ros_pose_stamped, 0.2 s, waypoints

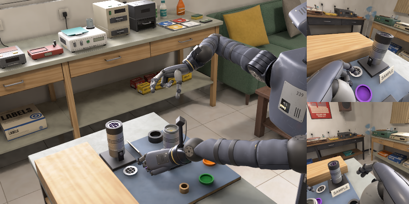R 484 -295 215, 52 45 -73, 77 -62 18, 86, tips 15 -3 125, 23 97 126, 6 97 125, -10 40 66, -21 39 59. L 632 -101 65, -12 -70 -71, -99 16 0, 49, tips 15 -4 124, 16 -91 125, 6 -44 75, -10 -40 66, -22 -39 60. Camera 987 809 814, -33 -82 -47, -92 40 -5
right_pose: {position: {x: 0.4841, y: -0.2954, z: 0.2152}, orientation: {x: -0.823, y: -0.431, z: -0.361, w: 0.081}}
right_gripper: {position: 0.0855}
right_thumb: {thumb_x: 0.0148, thumb_y: -0.0034, thumb_z: 0.1248}
right_index: {index_x: 0.0233, index_y: 0.0973, index_z: 0.1256}
right_middle: {middle_x: 0.0062, middle_y: 0.0969, middle_z: 0.1251}
right_ring: {ring_x: -0.0096, ring_y: 0.0403, ring_z: 0.0660}
right_little: {little_x: -0.0215, little_y: 0.0386, little_z: 0.0594}
left_pose: {position: {x: 0.6316, y: -0.1010, z: 0.0650}, orientation: {x: 0.598, y: -0.704, z: 0.248, w: 0.293}}
left_gripper: {position: 0.0487}
left_thumb: {thumb_x: 0.0153, thumb_y: -0.0036, thumb_z: 0.1245}
left_index: {index_x: 0.0156, index_y: -0.0905, index_z: 0.1250}
left_middle: {middle_x: 0.0061, middle_y: -0.0439, middle_z: 0.0747}
left_ring: {ring_x: -0.0099, ring_y: -0.0397, ring_z: 0.0657}
left_little: {little_x: -0.0215, little_y: -0.0390, little_z: 0.0596}

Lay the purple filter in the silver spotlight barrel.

right_pose: {position: {x: 0.4840, y: -0.2959, z: 0.2154}, orientation: {x: -0.823, y: -0.430, z: -0.362, w: 0.081}}
right_gripper: {position: 0.0863}
right_thumb: {thumb_x: 0.0149, thumb_y: -0.0034, thumb_z: 0.1248}
right_index: {index_x: 0.0238, index_y: 0.0974, index_z: 0.1255}
right_middle: {middle_x: 0.0063, middle_y: 0.0978, middle_z: 0.1251}
right_ring: {ring_x: -0.0096, ring_y: 0.0395, ring_z: 0.0655}
right_little: {little_x: -0.0213, little_y: 0.0385, little_z: 0.0591}
left_pose: {position: {x: 0.6322, y: -0.1125, z: 0.0450}, orientation: {x: 0.597, y: -0.704, z: 0.248, w: 0.293}}
left_gripper: {position: 0.0430}
left_thumb: {thumb_x: 0.0153, thumb_y: -0.0062, thumb_z: 0.1245}
left_index: {index_x: 0.0156, index_y: -0.0855, index_z: 0.1250}
left_middle: {middle_x: 0.0061, middle_y: -0.0439, middle_z: 0.0741}
left_ring: {ring_x: -0.0099, ring_y: -0.0397, ring_z: 0.0655}
left_little: {little_x: -0.0208, little_y: -0.0388, little_z: 0.0595}
